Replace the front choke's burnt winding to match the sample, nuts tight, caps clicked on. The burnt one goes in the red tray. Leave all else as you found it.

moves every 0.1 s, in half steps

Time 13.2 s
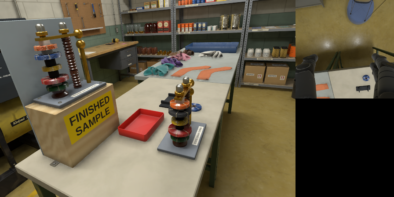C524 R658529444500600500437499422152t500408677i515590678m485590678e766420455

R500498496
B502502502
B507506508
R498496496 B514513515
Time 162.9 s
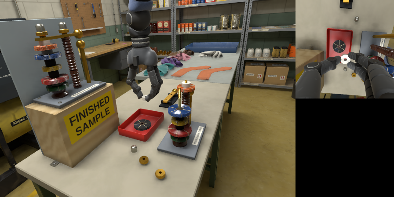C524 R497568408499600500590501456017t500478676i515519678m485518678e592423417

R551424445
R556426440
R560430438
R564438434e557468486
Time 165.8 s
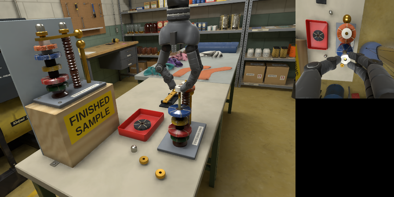C524 R523552381500600500590500456017t500478676i515519678m485518678e614412414

R502530498
R502536498
R502544498i500491497
R502542498
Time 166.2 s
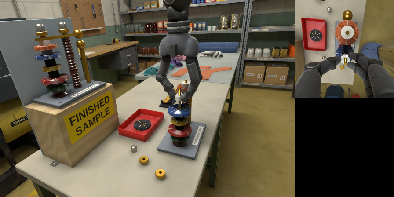C524 R523561382500600500590500456017t500478676i515519678m485518678e610416417

R502536496
R502526496
R502516498
R502506498
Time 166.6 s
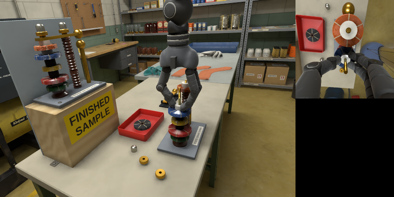C524 R523568382500600500590500456017t500478676i515519678m485518678e606420419

hold
hold
R502500498
hold
Rt500504499i500496499m500497499
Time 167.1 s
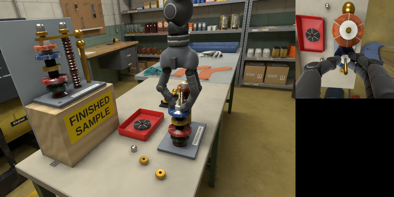C524 R523568381500600500590500456017t500478676i515518678m485518678e606420419

R502498498t500499500i500500501m500499500
R502496498t500498500i500502500m500502500
Rt500497500i500503500m500503500
R502492498t500497500i500504500m500504500
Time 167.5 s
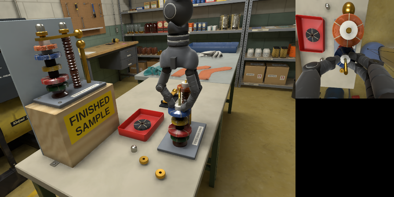C524 R523568382500600500590500456022t500475677i515521678m485520678e606420419

R502482496t500492500i500510500m500509500
R504464496t500485500i500517500m500517500
R504444498t500479500i500522499m500523500
R502432498t500482500i500520500m500521500
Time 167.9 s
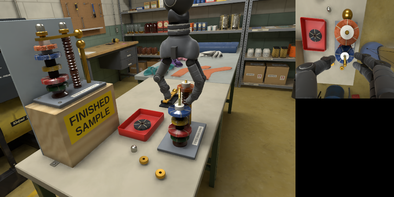C524 R523559382500600500590500456059t500458677i515540678m485539678e610417417

R500426496m500513500e533468480
R502434500i500506500e531472482
R506452506e528486492
R514468523e532498502
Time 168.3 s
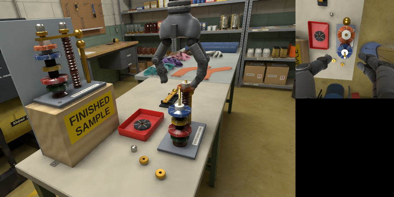C524 R524547383500600500590500456075t500450677i515548678m485548678e618411414

R525478546e545506509
R534488558e551512515
R534496560e545514515
R527502546
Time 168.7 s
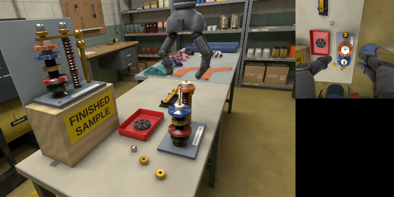C524 R530546396500600499590500456075t500450677i515549678m485548678e629412416

R516508527
R507508512
hold
hold
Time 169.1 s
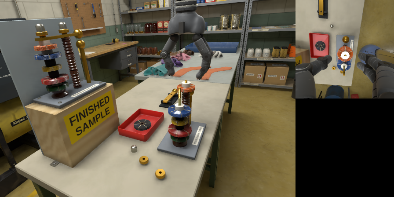C524 R531547398500600500590500456075t500450677i515549678m485548678e630414417

hold
hold
R504506498
R502516498
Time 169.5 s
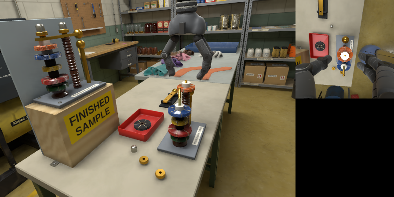C524 R532548398500600500590500456075t500450677i515549678m485548678e630414417

R502530498
R502542498
R502542498
R502532498
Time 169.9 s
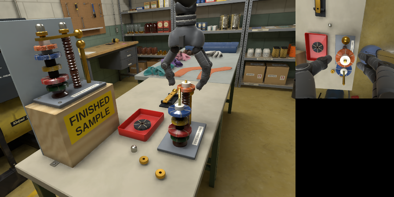C524 R531557399500600500590500456075t500450677i515549678m485548678e627418420

R502520496
R502512496
hold
hold
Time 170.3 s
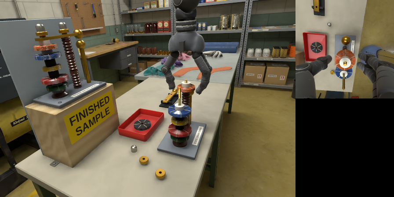C524 R531560399500600500590500456075t500450677i515549678m485548678e625420422

hold
Rt500505500i500495500m500495500
hold
Rt500505500i500495500m500495500
Rt500505500i500495500m500495500
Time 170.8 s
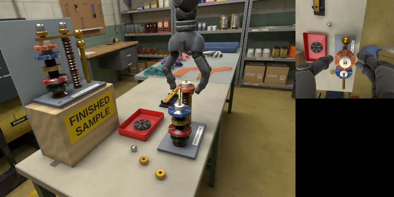C524 R531560399500600500590500456066t500455677i515544678m485543678e625420422

Rt500505500i500495500m500495500
Rt500505500i500495500m500495500
Rt500505500i500495500m500495500
Rt500505500i500494500m500495500
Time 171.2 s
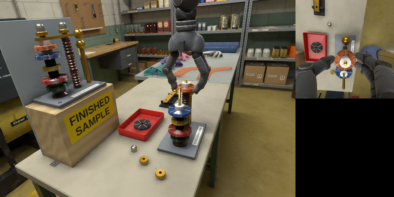C524 R531560399500600500590500456055t500460677i515538679m485538678e625420422

Rt500500499i500494500m500499500
Rt500506498i500496499m500496499
Rt500512497i500493498m500492498
Rt500518496i500490497m500489497
Rm500489498
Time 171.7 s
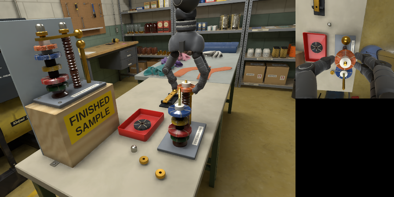C524 R531560399500600500590500456053t500461676i515537678m485537678e625420422

Ri500488498
Rm500488498
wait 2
R502492498
R502486498
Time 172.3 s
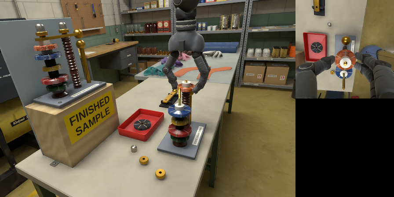C524 R531559399500600500590500456053t500462676i515537678m485537678e625420422

R502474496
R504462496
R502446498
R502438496
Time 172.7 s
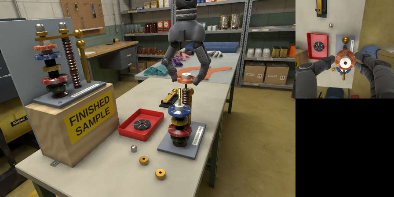C524 R531551399500600500590500456053t500462676i515537678m485537678e629417419

R497446488
R490462475e493482486
R477478451e471484488
R468490432e453486487
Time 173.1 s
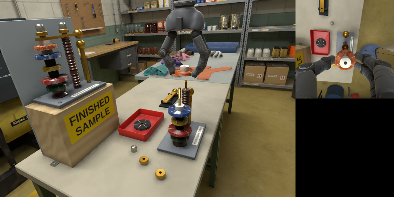C524 R528544391500600500590500456053t500462676i515537678m485537678e627412415

R469502430e449492491
R476510443e456500497
R488514467e472510506
R497516488e489516513
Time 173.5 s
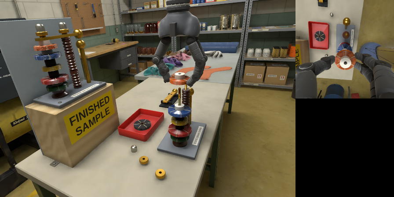C524 R523547382501600501590500456053t500462676i515537678m485537678e617410412

R502510498e497512512
R504502498498500502500e501508508
R502496496e502506506
hold
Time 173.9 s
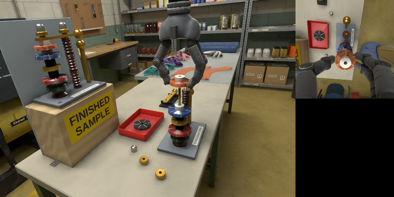C524 R523549382500600500590500456053t500462676i515537678m485537678e617411413

hold
hold
R502502500
R502508500
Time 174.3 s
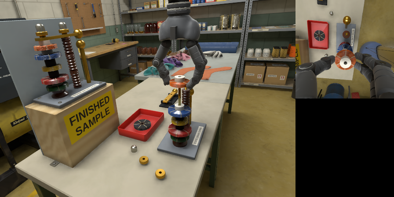C524 R523549382500600500590500456053t500462676i515537678m485537678e617411414

R500512500
R502512498
R502510496
R502508496
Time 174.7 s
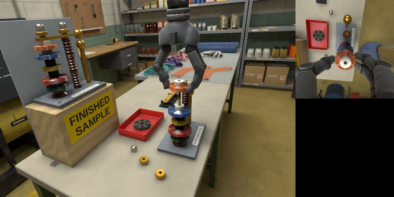C524 R523553382500600500590500456053t500462676i515537678m485537678e615412415

hold
R504498498
hold
R502496498
R502498498
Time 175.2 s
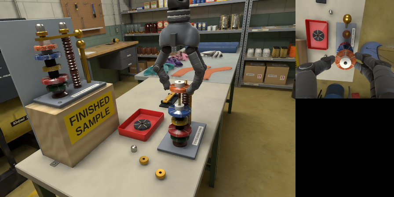C524 R523553382500600500590500456053t500462676i515537678m485537678e615413415

R502506498
R502514498
R502528498
R502538498
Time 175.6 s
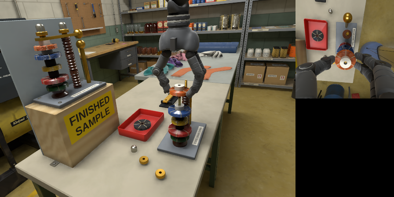C524 R523557382500600500590500456053t500462676i515537678m485537678e613415416

R502542498
R502538498
R502530498
R502514498
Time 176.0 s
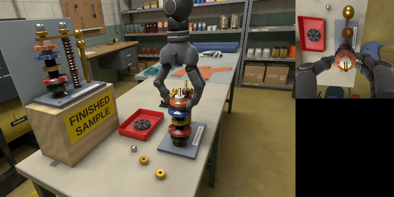C524 R523566382500600499590500456053t500462676i515537678m485538678e608419419

hold
hold
R502496498
hold
hold
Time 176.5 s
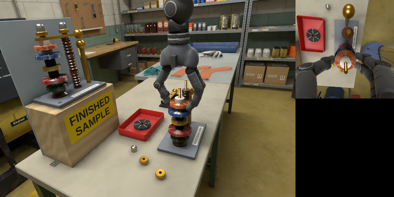C524 R523567382500600499590500456053t500462676i515537678m485538678e608420419

hold
R502498498
R502500498t500514497i500488497m500487497
hold
hold
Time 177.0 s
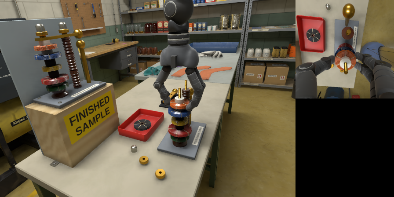C524 R523567382500600500590500456053t500462676i515537678m485537678e607420419

Rt500507499i500494499m500494499
R502496498t500501500i500500501m500500501
Rt500499500i500502500m500502500
R502494498t500497500i500503500m500503500
R502484498t500496500i500503500m500503500
R502472496t500495500i500505500m500505500
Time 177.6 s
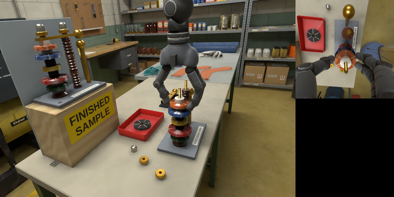C524 R523566382500600499590500456058t500459676i515540678m485540678e608419419

R504450496m500503500
R502428496
R502416498i500501500
R502418506
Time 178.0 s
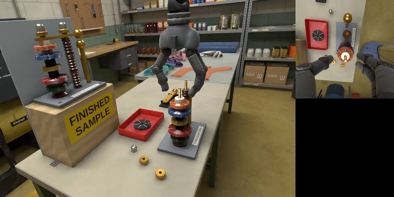C524 R523552382499600500590501456066t500455676i515544678m485544679e616413415

R502436532
R502462560
R501486584e522504505
R502502594e513510509
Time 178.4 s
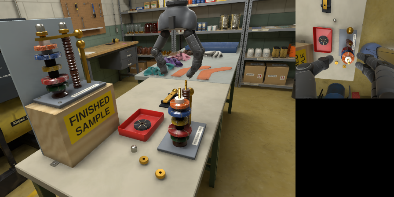C524 R523543394499600499590500456066t500455676i515544678m485544679e623411415

R502512598502502500500
R504520596
R506526596
R504530596
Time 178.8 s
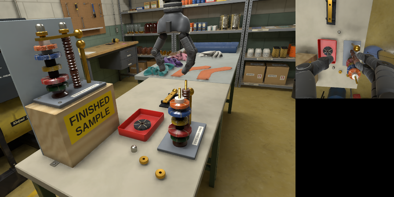C524 R523548416499600499590500455066t500455676i515544678m485544679e626416418

R504534594502502500500
R504538594
R504542590504502500500
R504544590
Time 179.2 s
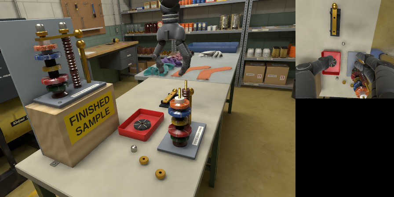C524 R523555434500600499589500455066t500455676i515544678m485544679e624422423

R504546586
R504550586
R503554584502502500500
R503558580
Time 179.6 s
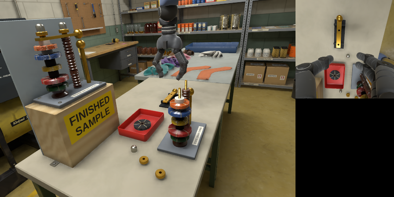C524 R524568456500600499589499454066t500455676i515544678m485544679e619429428

R503566576
R502570568
R503570552
R504564534
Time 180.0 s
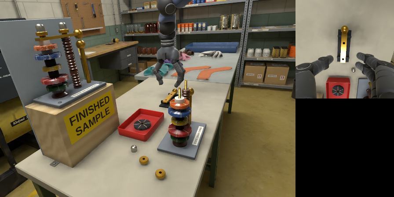C524 R524583471501600499589499454066t500455676i515544678m485544679e613440433

R503550516
R502530504
R502512498
hold
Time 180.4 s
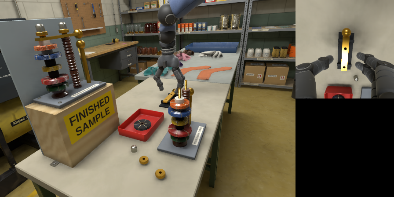C524 R524591474500600500588500453066t500455676i515544678m485544679e612445435

hold
hold
R502504498t500504500i500495499m500495499
R502510498t500512500i500488499m500488499
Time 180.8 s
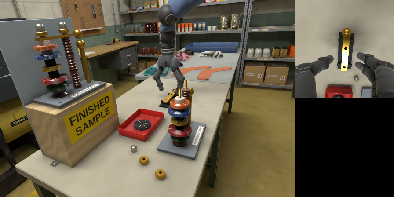C524 R524592474500600500588500453065t500456676i515543678m485543678e611445435

R504514498t500512500i500488500m500488500
R504516498t500501500i500499500m500499500
R504516498t500504499i500496500m500496500
R502516498t500504500
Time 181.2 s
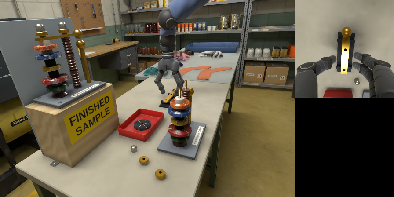C524 R524596474500600500588500453048t500464676i515535678m485535678e611448436

R502514498t500505499
R502516498t500509498i500493498m500493498
R504514498t500501500i500499500m500499500
R504512498t500506499i500495499m500495499
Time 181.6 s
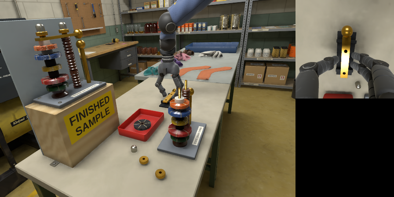C524 R524600474500600500588500453034t500472675i515529677m485528677e610450437

R502504496t500497501i500501501m500501501
Rt500497501
R502496498
R502496498
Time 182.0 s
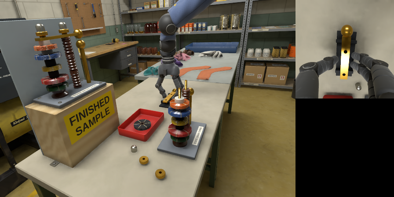C524 R524601474500600500588500453037t500469676i515529678m485529678e610451438

Rt500503500i500497500m500496500
Rt500504500i500496500
Rt500504500i500496500m500495500
Rt500504500i500496500m500496500
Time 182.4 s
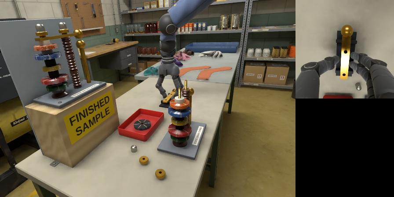C524 R524601474500600500588500453029t500473676i515525678m485524678e610451438

Rt500504500i500496500m500496500
Rt500504500i500496500m500496500
Rt500504500i500496500m500495500
Rt500504500i500496500m500501500
Rt500504499i500497499m500497499
Rt500514494i500489496m500488496
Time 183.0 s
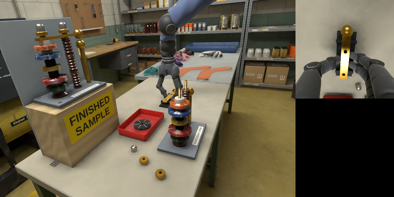C524 R524601474500600500588500453021t500478676i515521678m485521678e610451438

Rt500523489i500481492m500480492
Rt500526487i500479491m500478491
Rt500526488i500479492m500478491
hold
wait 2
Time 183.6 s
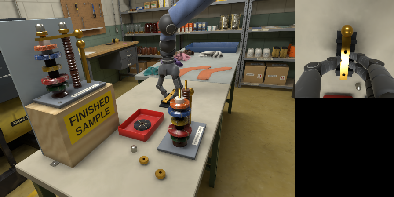C524 R524601474500600500588500453018t500480675i515520677m485520677e610451438

hold
R502494498
hold
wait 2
R502490498
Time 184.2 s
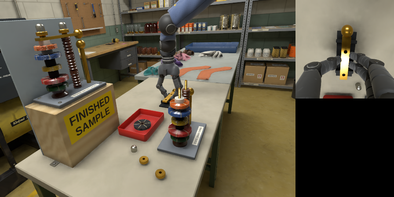C524 R524601474500600500588500453018t500480675i515520677m485520677e610451438

R502482498
R502470498
R504458494
R505436480e505466486
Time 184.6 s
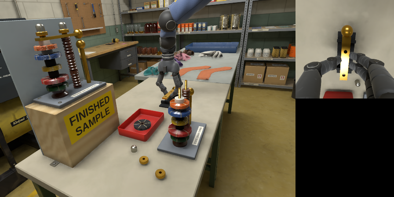C524 R524596474500600500588500453018t500480675i515520678m485520677e611448437

R504418464e513454479
R502410444e519450477
R505414428e521450477
R507418419
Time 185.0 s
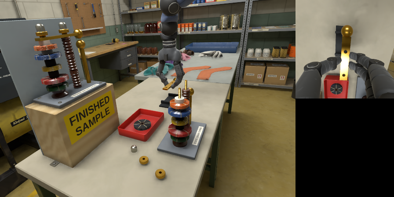C524 R525579463499600500588501453018t500480675i515520678m485520677e618436431

R507424415
R506430411500498498500
R504434412
R506434405i500478491
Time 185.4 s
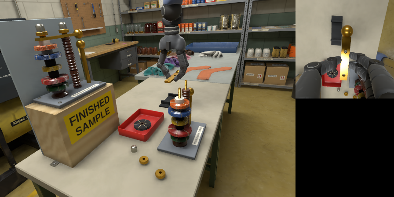C524 R526564445499600501589501454018t500480675i515520678m485520677e624426426

R506436405498498500500
R506440403
R506444403
R506448399e503470478
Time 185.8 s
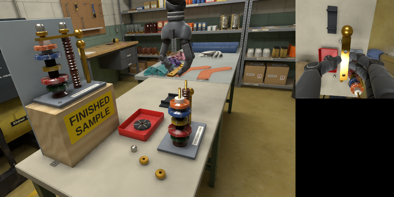C524 R527552424499600501589501455018t500480675i515520678m485520677e629418420

R505450397498498498500e500470476
R505456395e499476480
R507468397
R506490409
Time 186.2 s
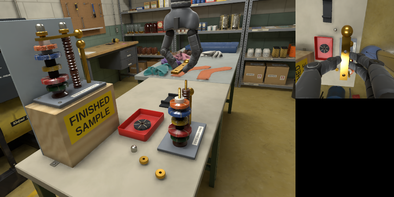C524 R529544402499600501590501455018t500480675i515520678m485520677e630411415

R504512430498498500500
R501522460
R501522484
R502514494
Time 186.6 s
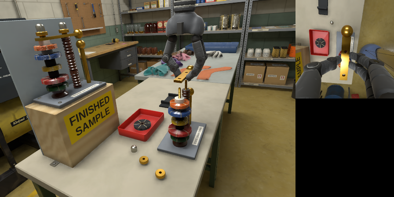C524 R529548393500600500590500456018t500480675i515520678m485520677e627413416

hold
hold
hold
R502502496
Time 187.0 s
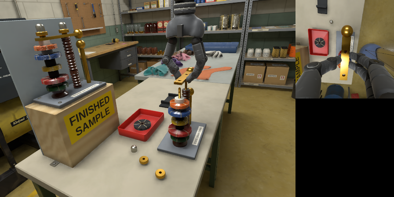C524 R529549393499600500590500456018t500480675i515520678m485520677e626413417

R500510498502498500500
R500512498
R502510498
R504510498
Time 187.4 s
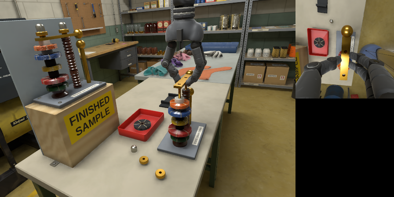C524 R529552393500600500590500457018t500480675i515520678m485520677e624415417

R504508498
R502502496
hold
R502496498
